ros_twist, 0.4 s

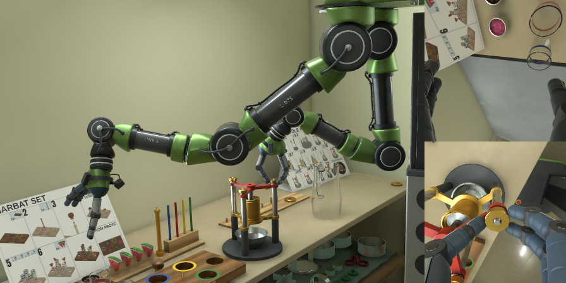R 394 -92 246, 0 0 -100, -98 -20 0, 24, tips 0 -19 146, 12 23 147, -12 20 146. L 728 506 275, 47 14 -87, -80 49 -35, 126, tips 0 75 145, 12 -74 147, -12 -74 147. Base. Camera -213 1584 744, 44 -88 -20, -90 -43 -5

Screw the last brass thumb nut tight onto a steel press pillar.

right_twist: {linear: {x: 0.000, y: 0.000, z: 0.000}, angular: {x: 0.00, y: 0.00, z: 0.00}}
right_gripper: {position: 0.003}
right_thumb: {thumb_x: 0.000, thumb_y: 0.068, thumb_z: -0.036}
right_index: {index_x: 0.000, index_y: -0.058, index_z: -0.021}
right_middle: {middle_x: 0.000, middle_y: -0.053, middle_z: -0.022}
left_twist: {linear: {x: 0.000, y: 0.000, z: 0.000}, angular: {x: 0.00, y: 0.00, z: 0.00}}
left_gripper: {position: 0.126}
left_thumb: {thumb_x: 0.000, thumb_y: 0.000, thumb_z: 0.000}
left_index: {index_x: 0.000, index_y: 0.000, index_z: 0.000}
left_middle: {middle_x: 0.000, middle_y: 0.000, middle_z: 0.000}
cmd_vel: {linear: {x: 0.000, y: 0.000}, angular: {z: 0.000}}
